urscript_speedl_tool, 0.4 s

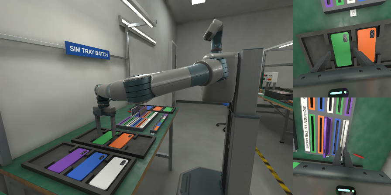R -95 313 1185, -2 100 1, -93 -2 36, 8. L -252 352 735, 0 100 0, 93 0 -37, 95. Base. Camera 1193, 0 19 98, 100 2 0

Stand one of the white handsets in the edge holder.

speedl(in_tool([-0.001, 0.000, 0.007, 0.00, 0.00, 0.00]), a=5) # right
rq_move(255) # right
speedl(in_tool([0.000, 0.000, 0.000, 0.00, 0.00, 0.00]), a=5) # left
rq_move(67) # left
set_base([0.000, 0.000, 0.000])
